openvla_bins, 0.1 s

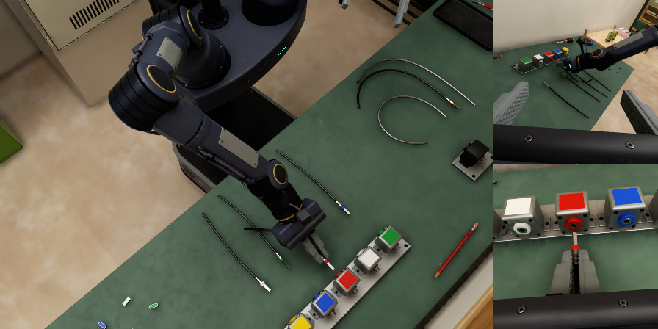R 165 203 969, 55 78 30, -74 62 -25, 7. L 269 -328 926, -30 94 -16, -95 -31 -9, 110. Camera 1859, -5 -43 -90

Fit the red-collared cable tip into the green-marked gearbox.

128 128 128 128 128 128 0 128 128 128 128 128 128 255
